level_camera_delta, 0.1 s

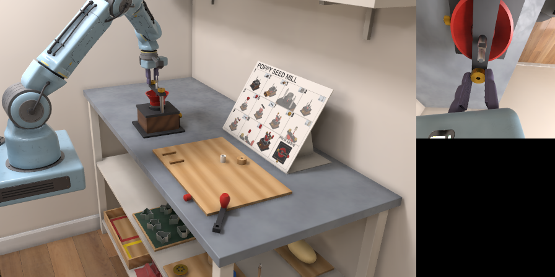R -220 461 1604, 0 100 -1, -71 -1 -71, 24. Camera 644, 1 40 92, 100 -2 0

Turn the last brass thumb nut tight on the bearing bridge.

R497501504500552499476
